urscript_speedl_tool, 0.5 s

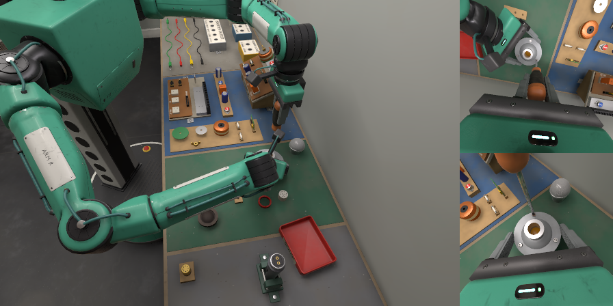R 121 644 476, 23 72 66, 94 1 -34, 98. L 137 488 519, 0 100 0, -22 0 98, 29. Base. Camera 1497, 0 78 62, 100 0 0

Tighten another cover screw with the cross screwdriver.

speedl(in_tool([0.000, 0.000, 0.000, 0.00, 0.00, 0.00]), a=5) # right
rq_move(52) # right
speedl(in_tool([0.000, 0.000, -0.010, 0.00, -0.01, 1.38]), a=5) # left
rq_move(255) # left
set_base([0.000, 0.000, 0.000])
